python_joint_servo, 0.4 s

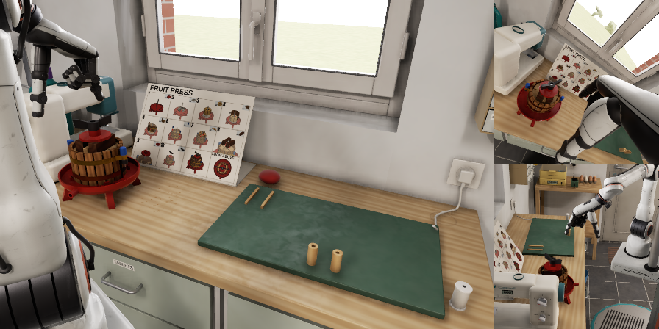R joints -73 -8 103 -57 80 45, 299 441 335, 0 0 -100, 97 25 0, 99, tips 21 -16 175, 22 148 176, 9 62 106, -14 57 94, -30 55 85. Torso joints 529. Base. Camera -15 -449 582, 65 63 -42, 71 -71 3
arm.servo_j([-1.282, -0.139, 1.801, -0.991, 1.394, 0.782])
arm.gripper.move(0.099)
arm.move_thumb(0.021, -0.016, 0.175)
arm.move_index(0.022, 0.148, 0.176)
arm.move_middle(0.009, 0.062, 0.106)
arm.move_ring(-0.014, 0.057, 0.094)
arm.move_little(-0.030, 0.055, 0.085)
torso.move(0.529)
base.move(0.000, 0.000, 0.000)

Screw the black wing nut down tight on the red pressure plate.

finish()
